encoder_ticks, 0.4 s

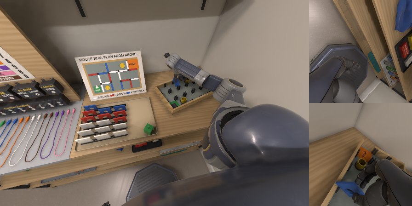R joints 51 74 -82 69 35 -90 106, 587 -451 956, 19 3 -98, 6 -100 -2, 16, tips 15 31 124, 23 62 125, 6 62 125, -10 40 66, -21 39 60. L joints 1 -24 61 66 54 -98 -1, 98 250 686, 6 -99 -14, -40 -15 90, 96, tips 15 12 123, 21 -106 124, 4 -106 125, -13 -107 122, -28 -104 102. Torso joints 612. Base. Head -25 52. Camera 99 -32 1466, 55 -26 -79, -42 -91 0
2632,2890,1111,2832,2448,1022,3259,16,15,31,124,23,62,125,6,62,125,-10,40,66,-21,39,60,2063,1772,2741,2797,2658,937,2031,96,15,12,123,21,-106,124,4,-106,125,-13,-107,122,-28,-104,102,612,0,0,2048,1765,2643

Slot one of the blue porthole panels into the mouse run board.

2638,2889,1107,2846,2437,1020,3268,13,15,34,123,24,62,125,6,61,125,-10,41,66,-21,39,59,2063,1773,2742,2796,2658,938,2031,96,15,12,123,21,-106,124,4,-106,125,-13,-107,122,-28,-104,102,612,0,0,2048,1765,2643
